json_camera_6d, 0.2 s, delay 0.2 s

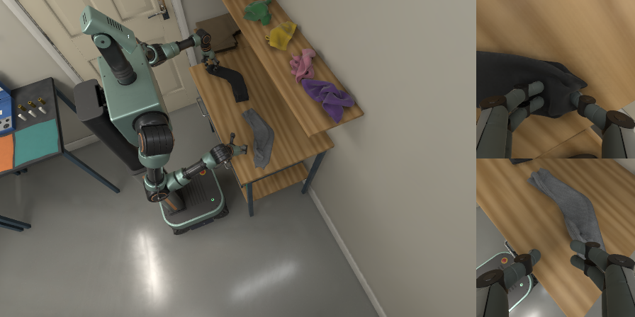R 1 -57 1383, 32 -16 93, 94 18 -29, 39, tips 0 -29 146, 12 27 147, -12 28 147. L -173 -599 1788, 12 46 88, -92 -29 28, 34, tips 0 28 146, 12 -24 147, -12 -23 147. Base. Camera 2148, -6 -44 -90
{"right": {"position": [0.001, -0.057, 1.383], "rotation": [0.119, -0.971, -0.206, 0.939, 0.178, -0.295], "gripper": 0.039, "thumb": [0.000, -0.029, 0.146], "index": [0.012, 0.027, 0.147], "middle": [-0.012, 0.028, 0.147]}, "left": {"position": [-0.173, -0.599, 1.788], "rotation": [-0.383, 0.841, -0.382, -0.915, -0.289, 0.280], "gripper": 0.034, "thumb": [0.000, 0.028, 0.146], "index": [0.012, -0.024, 0.147], "middle": [-0.012, -0.023, 0.147]}, "base": [0.000, 0.000, 0.000]}

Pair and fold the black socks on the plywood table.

{"right": {"position": [0.001, -0.058, 1.384], "rotation": [0.119, -0.971, -0.206, 0.939, 0.178, -0.295], "gripper": 0.040, "thumb": [0.000, -0.029, 0.145], "index": [0.012, 0.028, 0.147], "middle": [-0.012, 0.028, 0.146]}, "left": {"position": [-0.167, -0.595, 1.790], "rotation": [-0.382, 0.839, -0.386, -0.915, -0.286, 0.284], "gripper": 0.018, "thumb": [0.000, 0.019, 0.146], "index": [0.012, -0.016, 0.146], "middle": [-0.012, -0.014, 0.147]}, "base": [0.000, 0.000, 0.000]}
